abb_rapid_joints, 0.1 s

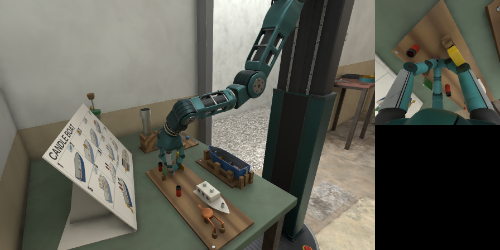R joints 6 22 63 -37 -68 -110, 521 -111 40, 0 0 -100, -38 92 0, 3, tips 0 -10 152, 8 5 152, -8 5 152. Torso joints 796. Base. Camera 811 435 460, -52 -77 -38, -82 57 -3
MoveAbsJ [6.3,21.9,63.5,-37.3,-68.4,-110.1], vmax, fine, tool0;
g_MoveTo 2.6;
Set_thumb [0.0,-10.0,151.7];
Set_index [8.3,4.8,152.2];
Set_middle [-7.9,4.6,152.0];
Set_torso [796.1];
Set_base [0.0,0.0,0.0];

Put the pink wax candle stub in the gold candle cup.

MoveAbsJ [6.3,20.9,70.0,-36.2,-72.8,-113.5], vmax, fine, tool0;
g_MoveTo 0.0;
Set_thumb [0.0,-3.2,148.9];
Set_index [-1.4,-1.0,146.5];
Set_middle [1.8,-1.3,146.3];
Set_base [-0.2,0.0,0.0];
